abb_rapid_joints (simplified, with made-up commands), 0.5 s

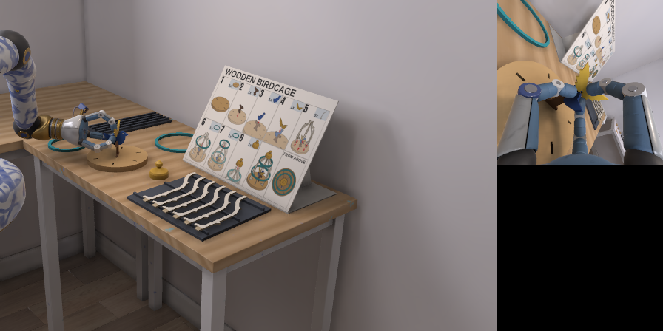R joints -44 80 13 70 82 -97 29, 578 260 878, 77 -64 -5, -53 -68 51, 15, tips 0 -14 132, 16 10 133, -12 6 132. Torso joints 565. Base. Camera -170 -1206 1478, 60 70 -38, 78 -63 6
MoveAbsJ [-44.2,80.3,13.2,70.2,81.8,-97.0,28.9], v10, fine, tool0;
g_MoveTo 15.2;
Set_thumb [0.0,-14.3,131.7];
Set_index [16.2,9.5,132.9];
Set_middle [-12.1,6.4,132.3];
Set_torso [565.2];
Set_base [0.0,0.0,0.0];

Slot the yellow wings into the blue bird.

MoveAbsJ [-43.9,81.7,13.5,68.4,82.1,-96.5,28.7], v20, fine, tool0;
g_MoveTo 0.3;
Set_thumb [0.0,-9.5,128.6];
Set_index [3.3,2.3,125.1];
Set_middle [-3.7,1.7,126.0];
Set_base [-0.2,0.0,0.0];
